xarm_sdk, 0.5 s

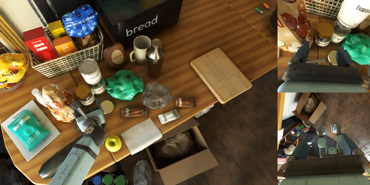R 509 40 268, 0 0 -100, 0 -100 0, 94. L 489 763 102, 67 55 -50, 63 -77 0, 79. Camera 285 469 861, 39 13 -91, 26 -97 -2
right.set_servo_cartesian([509.3, 39.6, 267.9, -180.0, 0.0, 0.0])
right.set_gripper_position(850)
left.set_servo_cartesian([488.6, 762.8, 101.5, 179.8, -60.0, 39.6])
left.set_gripper_position(714)

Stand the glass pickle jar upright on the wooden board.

right.set_servo_cartesian([509.5, 39.7, 267.8, -180.0, 0.0, 0.0])
left.set_servo_cartesian([522.8, 798.3, 58.5, 180.0, -60.1, 31.9])
